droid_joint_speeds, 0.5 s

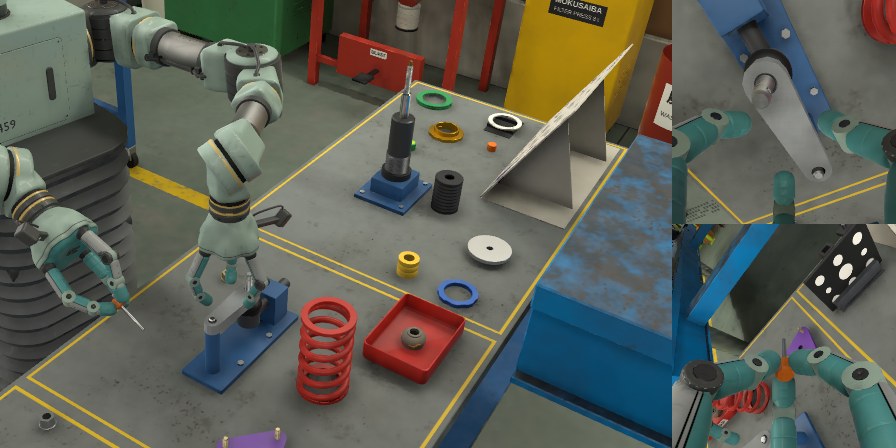R joints 55 35 -40 130 163 117 -3, 593 -180 243, 90 8 -44, -40 -26 -88, 8, tips 0 -11 146, 10 6 146, -11 6 146. L joints 95 10 -93 67 -119 108 34, 585 29 133, 0 -1 -100, 98 21 0, 56, tips 0 37 147, 31 -18 146, -31 -18 146. Torso joints 253. Base. Camera 1343 -671 995, -51 64 -57, 75 66 7

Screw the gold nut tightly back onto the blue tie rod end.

[0.00, 0.00, 0.00, 0.00, 0.00, 0.00, 0.00, 1.00, 0.000, 0.000, 0.000, 0.000, 0.000, 0.000, 0.000, 0.000, 0.000, 0.12, 0.36, 0.04, 0.62, 0.03, 0.10, 0.18, 0.61, 0.000, 0.000, 0.000, -0.002, 0.002, 0.000, 0.005, 0.000, 0.001, 0.000, 0.000, 0.000, 0.000]
